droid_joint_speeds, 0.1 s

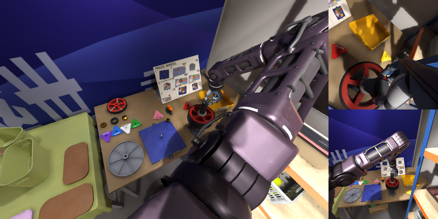R joints 17 115 -63 102 94 -48 113, 232 -552 278, 18 36 -92, -39 -83 -40, 26, tips 11 17 104, 22 58 105, 2 54 104, -8 36 47, -18 35 43. Torso joints 820. Base. Head -48 50. Camera 100 -60 757, 43 -48 -77, -74 -67 0

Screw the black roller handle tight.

[-0.10, -0.01, 0.11, 0.01, 0.10, -0.19, 0.86, 0.86, 0.000, 0.000, 0.000, 0.000, 0.000, 0.000, 0.000, 0.000, 0.000, 0.000, 0.000, 0.000, 0.000, 0.000, 0.000, 0.000, 0.000, 0.000, 0.00, 0.00, 0.00]
